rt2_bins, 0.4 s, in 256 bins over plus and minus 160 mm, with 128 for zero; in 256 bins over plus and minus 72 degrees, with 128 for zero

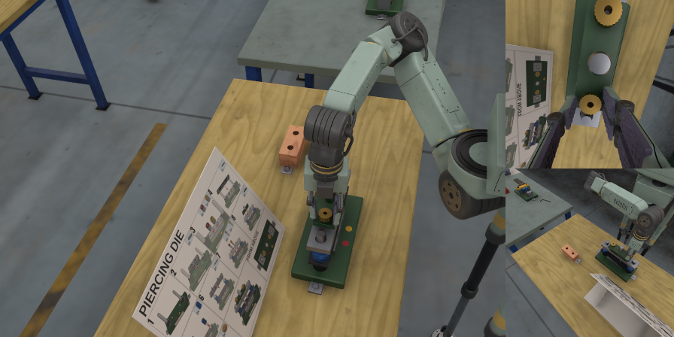R 518 111 180, 0 0 -100, -99 -16 0, 37. Base. Camera 392 777 1048, 27 -63 -73, -95 -30 -8

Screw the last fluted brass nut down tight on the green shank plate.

0 128 128 128 128 128 169 178 128 128 128
